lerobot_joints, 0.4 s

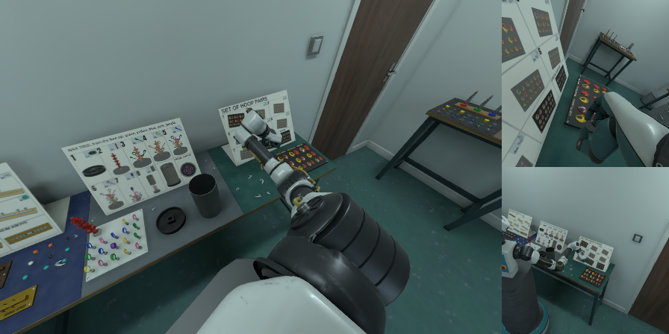R joints 24 39 75 -4 -105 104, 404 -620 111, 11 -9 -99, -50 -87 2, 6, tips 17 32 106, 18 62 108, 6 44 74, -10 40 66, -21 39 60. Torso joints 411. Base. Head -48 47. Camera 48 -66 663, 45 -51 -74, -75 -66 0
{"j1.pos": 23.5, "j2.pos": 38.7, "j3.pos": 75.1, "j4.pos": -4.2, "j5.pos": -104.9, "j6.pos": 103.8, "grip.pos": 6, "thumb_x.pos": 17.2, "thumb_y.pos": 31.9, "thumb_z.pos": 106.3, "index_x.pos": 18.2, "index_y.pos": 61.9, "index_z.pos": 108.1, "middle_x.pos": 6.5, "middle_y.pos": 43.5, "middle_z.pos": 74.2, "ring_x.pos": -9.5, "ring_y.pos": 40.1, "ring_z.pos": 65.7, "little_x.pos": -21.3, "little_y.pos": 39.1, "little_z.pos": 59.8, "t1.pos": 411.4, "forward.pos": 0.0, "left.pos": 0.0, "turn_left.pos": 0.0, "pan.pos": -48.4, "tilt.pos": 46.9}

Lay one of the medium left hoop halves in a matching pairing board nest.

{"j1.pos": 36.3, "j2.pos": 25.1, "j3.pos": 67.7, "j4.pos": -20.7, "j5.pos": -105.5, "j6.pos": 100.0, "grip.pos": 6, "thumb_x.pos": 17.3, "thumb_y.pos": 31.7, "thumb_z.pos": 106.3, "index_x.pos": 18.1, "index_y.pos": 62.0, "index_z.pos": 108.1, "middle_x.pos": 6.4, "middle_y.pos": 43.5, "middle_z.pos": 74.3, "ring_x.pos": -9.6, "ring_y.pos": 40.2, "ring_z.pos": 65.4, "little_x.pos": -20.6, "little_y.pos": 39.1, "little_z.pos": 59.3, "t1.pos": 411.4, "forward.pos": -0.1, "left.pos": 0.1, "turn_left.pos": 0.0, "pan.pos": -48.4, "tilt.pos": 46.9}
